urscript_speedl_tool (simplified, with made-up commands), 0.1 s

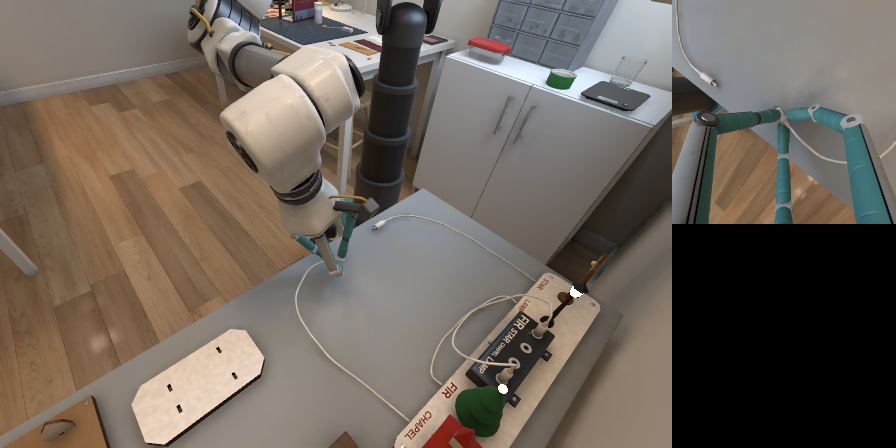R 21 433 360, 26 94 23, -70 35 -63, 7, tips 0 -11 197, 9 5 199, -8 4 199. Base. Camera 473, 3 70 72, 100 -5 0

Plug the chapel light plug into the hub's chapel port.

speedl(in_tool([0.135, -0.050, -0.050, -0.47, 0.13, -0.35]), a=5)
rq_move(227)
set_thumb([0.000, 0.000, 0.000])
set_index([0.000, 0.000, 0.000])
set_middle([0.000, 0.000, 0.000])
set_base([0.000, 0.000, 0.00])
